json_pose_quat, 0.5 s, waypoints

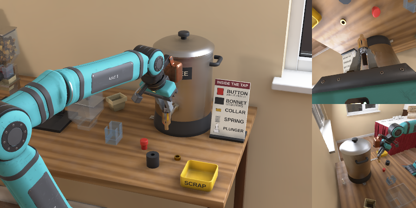R 434 -216 967, 39 -22 -89, 50 87 0, 19. Base. Camera -1035 -331 1731, 89 9 -46, 9 -100 -2
{"arm": {"position": [0.434, -0.216, 0.967], "rotation": [0.225, 0.253, 0.939, -0.059], "gripper": 0.019}, "base": [0.000, 0.000, 0.000]}

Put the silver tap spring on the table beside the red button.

{"arm": {"position": [0.434, -0.217, 1.008], "rotation": [0.226, 0.253, 0.939, -0.059], "gripper": 0.015}}
